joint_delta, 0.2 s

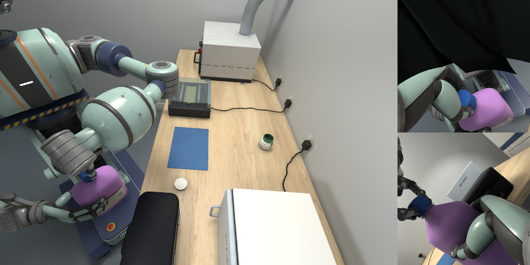R joints 9 41 -41 120 -87 12 -147, 418 -6 127, -12 99 -1, 99 12 -1, 69, tips 16 8 124, 19 93 125, 4 93 125, -13 92 121. L joints 94 18 -86 87 131 -99 -95, 423 12 234, 0 -3 -100, 98 18 -1, 30, tips 16 -24 124, 22 -69 125, 5 -69 125, -10 -43 55. Torso joints 324. Camera 804 54 697, -47 48 -74, 67 74 5

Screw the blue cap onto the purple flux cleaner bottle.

R501501500502502501497485t501546487i500472498m502485499r501491500 L541436446458510409310485t503457480i499524491m500522490r500500500
